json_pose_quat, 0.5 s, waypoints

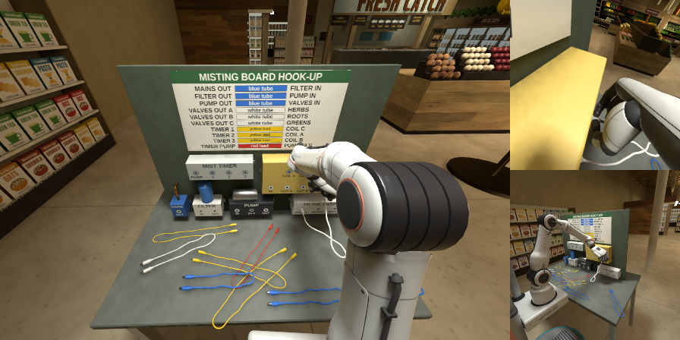R 664 -113 1007, 34 -1 -94, -1 -100 0, 0, tips 22 52 154, 26 80 156, 9 64 89, -14 60 80, -31 60 72. Base. Camera 27 160 1584, 81 3 -59, 4 -100 0
{"arm": {"position": [0.664, -0.113, 1.007], "rotation": [0.002, 0.985, -0.007, 0.173], "gripper": 0.000, "thumb": [0.022, 0.052, 0.154], "index": [0.026, 0.080, 0.156], "middle": [0.009, 0.064, 0.089], "ring": [-0.014, 0.060, 0.080], "little": [-0.031, 0.060, 0.072]}, "base": [0.000, 0.000, 0.000]}

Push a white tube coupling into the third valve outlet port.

{"arm": {"rotation": [0.002, 0.985, -0.005, 0.173], "thumb": [0.022, 0.055, 0.153], "index": [0.026, 0.077, 0.155], "middle": [0.009, 0.063, 0.090], "ring": [-0.015, 0.061, 0.079], "little": [-0.030, 0.060, 0.072]}, "base": [0.001, 0.000, 0.000]}
